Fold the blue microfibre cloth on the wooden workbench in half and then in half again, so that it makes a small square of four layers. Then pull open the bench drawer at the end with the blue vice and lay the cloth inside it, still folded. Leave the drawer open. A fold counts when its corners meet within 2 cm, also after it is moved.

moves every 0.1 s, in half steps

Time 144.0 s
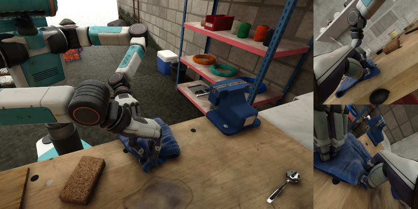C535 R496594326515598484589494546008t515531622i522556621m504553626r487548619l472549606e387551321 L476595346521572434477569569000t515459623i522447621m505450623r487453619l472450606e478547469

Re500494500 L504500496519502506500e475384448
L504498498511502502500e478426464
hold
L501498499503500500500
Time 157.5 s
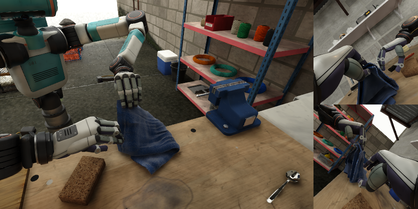C535 R470583326555577532567436538040t515520622i521575623m504575623r488576620l472577607e349572309 L478570347523557421483582554000t516461622i521447621m504450624r487453619l472450606e476536474

hold
R496500504500502500500 L502500504500502500500
R493500510500506500500 L502502507499504499500
R490502518499510501500 L503502511497508500500
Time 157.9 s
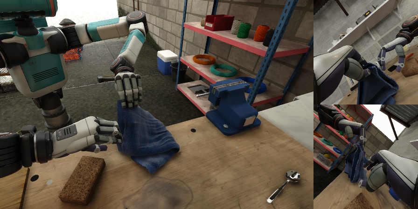C535 R469584327556577531568436537040t515520622i521575623m504575623r488576620l472577607e348572308 L478570347522556420485583554000t516461622i521447621m504450624r487453619l472450606e477537475

R486506525497514506500 L504504514494514500500
R486508530497520506500 L505508518494518500500e504542531
R489508533497522506500 L508510521494518500500
R493508529497520506500e485442492 L507508519496518499500
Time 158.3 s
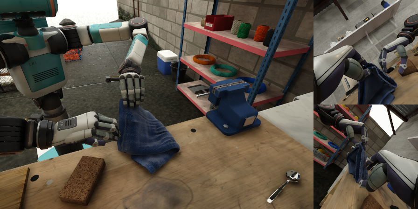C535 R467586332556580522575440528040t515520622i521575623m504575623r488576620l472577607e342565306 L479571351511553416491585552000t516461622i521447621m504450624r487453619l472450606e477546482

R500508524499516504500 L505506518496516499500
R504508522499514504500 L505508515494514500500
R505508524499514504500 L505508515494514500500e497540519
R510506522499514504500 L507506517496514499500e498514511
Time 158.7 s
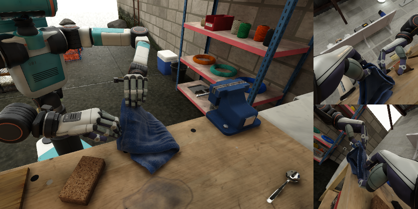C535 R467588337556582514580443520040t515520622i521575623m504575623r488576620l472577607e342556306 L480573354502550413497587550000t516461622i521447621m504450624r487453619l472450606e477556487

R515508519499514504500 L506506514496514499500e500494503
R520510520499516504500 L506506514496514499500e500484503
R518506519500514503500 L504506514497514500500e500482500
R513504512499510501500 L501504511497510500500e500486500
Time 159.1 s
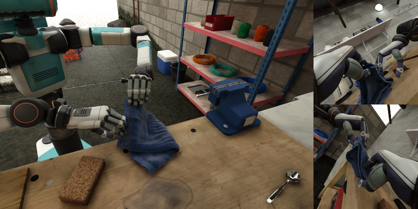C535 R471590342554584508583445511040t515520622i521575623m504575623r488576620l472577607e348564307 L481575357493548412503588548000t516461622i521447621m504451624r487453619l472450606e477554488

R506504505499506501500 L497502506499506501500
hold
L497498500
hold
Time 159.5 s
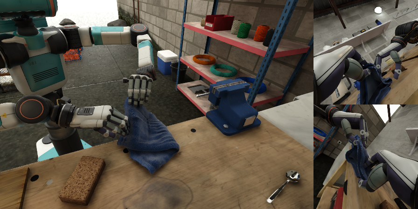C535 R472590342554584506584446509040t515520622i521575623m504575623r488576620l472577607e349565307 L481575358491547412503588547000t516461622i521447621m504451624r487453619l472450606e477553488

L499500499
hold
hold
R502500507500506497500t500499500i500501500m500501500r500501500l500501500
